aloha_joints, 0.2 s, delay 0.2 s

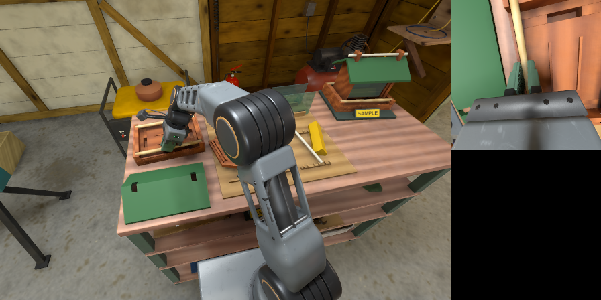R joints -19 30 89 31 58 -92, 527 245 915, -4 45 -89, 100 8 -1, 10. Torso joints 401. Base. Head -12 48. Camera 17 150 1427, 65 -14 -74, -21 -98 0
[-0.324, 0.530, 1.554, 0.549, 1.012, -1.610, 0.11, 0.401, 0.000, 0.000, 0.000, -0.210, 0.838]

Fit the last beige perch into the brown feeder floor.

[-0.324, 0.529, 1.557, 0.549, 1.009, -1.611, 0.24, 0.400, 0.000, 0.000, 0.000, -0.209, 0.838]
